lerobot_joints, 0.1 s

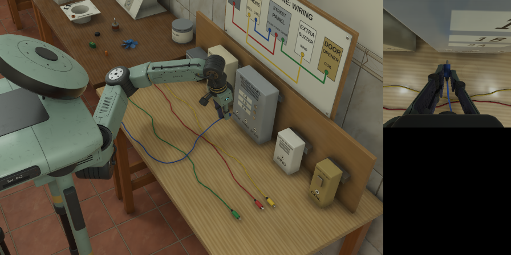R joints -57 96 70 102 -89 -98 -46, 766 51 69, 25 1 -97, 1 -100 0, 13. Torso joints 574. Base. Camera -34 -1025 1236, 38 63 -68, 86 -51 1
{"j1.pos": -56.5, "j2.pos": 95.9, "j3.pos": 70.5, "j4.pos": 101.8, "j5.pos": -89.1, "j6.pos": -98.0, "j7.pos": -46.1, "grip.pos": 11, "t1.pos": 574.2, "forward.pos": 0.0, "left.pos": 0.0, "turn_left.pos": 0.0}

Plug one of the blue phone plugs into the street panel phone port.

{"j1.pos": -55.7, "j2.pos": 95.8, "j3.pos": 70.7, "j4.pos": 100.6, "j5.pos": -88.8, "j6.pos": -97.8, "j7.pos": -45.2, "grip.pos": 0, "t1.pos": 574.2, "forward.pos": 0.0, "left.pos": 0.0, "turn_left.pos": 0.0}
